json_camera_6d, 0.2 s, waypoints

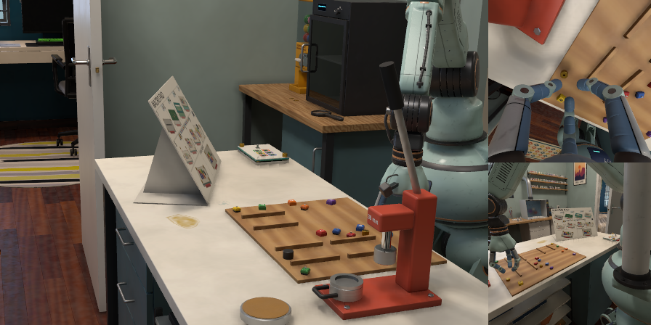R 320 144 1486, -2 96 28, -40 -26 88, 28, tips 0 -22 147, 19 11 147, -19 11 146. Base. Camera 590, 2 -96 -26
{"arm": {"position": [0.320, 0.144, 1.486], "rotation": [-0.915, 0.090, -0.393, -0.402, -0.264, 0.877], "gripper": 0.028, "thumb": [0.000, -0.022, 0.147], "index": [0.019, 0.011, 0.147], "middle": [-0.019, 0.011, 0.146]}, "base": [0.000, 0.000, 0.000]}

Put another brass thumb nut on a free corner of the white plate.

{"arm": {"position": [0.324, 0.162, 1.480], "rotation": [-0.905, 0.095, -0.414, -0.424, -0.253, 0.870], "gripper": 0.029, "thumb": [0.000, -0.023, 0.147], "index": [0.019, 0.011, 0.147], "middle": [-0.019, 0.011, 0.146]}, "base": [0.000, 0.000, 0.000]}
